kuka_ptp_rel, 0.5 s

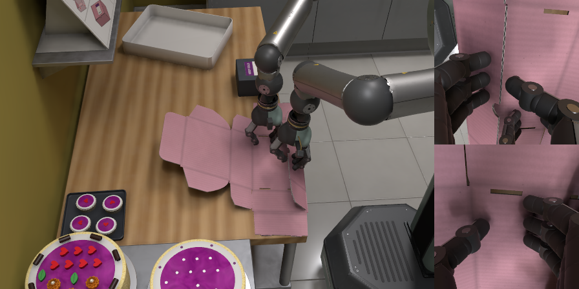R joints 79 13 -104 73 -71 -6 -33, 552 -65 841, 0 0 -100, -100 -6 0, 35, tips 0 -27 145, 23 25 147, 0 25 146, -23 25 146. L joints 92 15 -118 98 -61 -8 -13, 504 54 878, 12 0 -99, 99 -9 12, 15, tips 0 8 138, 23 -24 145, 0 -25 145, -23 -25 145. Torso joints 804. Base. Camera 736 1036 1992, -2 -69 -73, -100 5 -2

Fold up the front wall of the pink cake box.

R: PTP_REL {A1 -0.18, A2 -0.12, A3 -0.12, A4 -0.35, A5 0.22, A6 0.01, A7 -0.21}
R: GRIP(42.1)
R: SET_thumb({thumb_x 0.0, thumb_y 0.8, thumb_z 0.9})
R: SET_middle({middle_x 0.0, middle_y -0.8, middle_z 1.0})
L: PTP_REL {A1 -0.55, A2 -0.32, A3 -0.04, A4 -1.60, A5 0.31, A6 0.69, A7 -1.23}
L: GRIP(34.5)
L: SET_thumb({thumb_x 0.0, thumb_y 20.8, thumb_z 7.9})
L: SET_index({index_x 0.0, index_y -5.3, index_z 2.8})
L: SET_middle({middle_x 0.0, middle_y -5.7, middle_z 2.9})
L: SET_ring({ring_x 0.0, ring_y -5.0, ring_z 3.2})
SET_torso({t1 1.9})
